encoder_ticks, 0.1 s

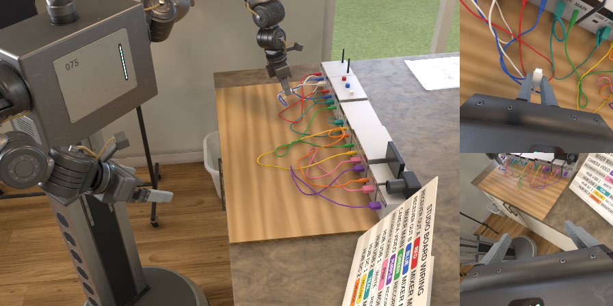R joints -49 131 42 129 -13 18 88, 433 -142 358, 5 75 -66, 100 -6 0, 110. L joints 58 108 -95 114 -42 -15 -38, 240 659 117, 20 16 -97, 76 -65 6, 17. Torso joints 915. Base. Camera 1078 -602 1028, -52 59 -62, 77 63 -6
1486,3539,2525,3520,1902,2250,3054,110,2703,3274,971,3348,1569,1879,1621,17,915,0,0,2048

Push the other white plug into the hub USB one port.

1486,3539,2525,3520,1902,2250,3053,110,2718,3225,1004,3335,1534,1879,1591,12,915,0,0,2048
